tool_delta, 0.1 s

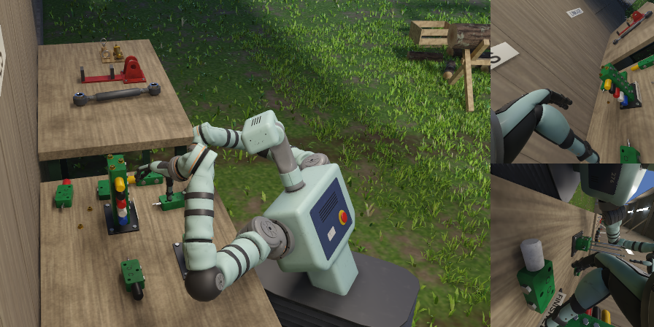R -178 1080 1673, -67 68 -30, 40 0 -92, 81, tips 13 -11 103, 20 89 104, 5 90 106. L -207 839 1283, -30 94 15, 83 33 -45, 81, tips 13 10 103, 18 -89 104, 3 -90 105. Base. Camera 1157, 2 51 86, 100 -4 0

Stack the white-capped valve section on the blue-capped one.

R511499516500500500494t500510501i500495501m500495500 L500500500 B500500500
